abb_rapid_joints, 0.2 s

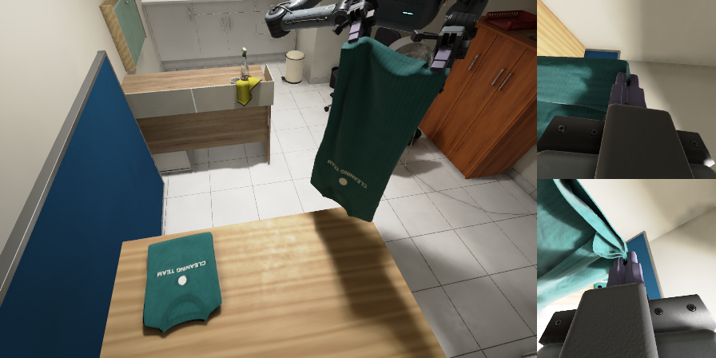R joints 62 30 -71 129 15 -85 -8, 538 -8 1543, 95 20 -23, 30 -40 87, 4. L joints 18 -1 -1 129 -2 -69 80, 601 229 1541, 98 -3 -20, 19 -20 96, 5. Torso joints 768. Base. Camera 1367 195 1838, -57 -34 -75, -52 85 1
T_ROB_R: MoveAbsJ [61.7,30.0,-71.2,128.8,15.4,-84.5,-7.9], vmax, fine, tool0;
T_ROB_R: g_MoveTo 4.4;
T_ROB_L: MoveAbsJ [18.0,-0.6,-1.0,128.9,-2.1,-68.5,80.2], vmax, fine, tool0;
T_ROB_L: g_MoveTo 4.5;
Set_torso [768.0];
Set_base [0.0,0.0,0.0];

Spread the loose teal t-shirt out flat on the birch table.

T_ROB_R: MoveAbsJ [62.8,26.9,-73.0,128.3,17.1,-84.6,-3.3], vmax, fine, tool0;
T_ROB_R: g_MoveTo 0.0;
T_ROB_L: MoveAbsJ [20.4,-8.9,10.4,127.9,-18.7,-69.2,79.8], vmax, fine, tool0;
T_ROB_L: g_MoveTo 0.0;
Set_base [0.1,-0.2,0.0];
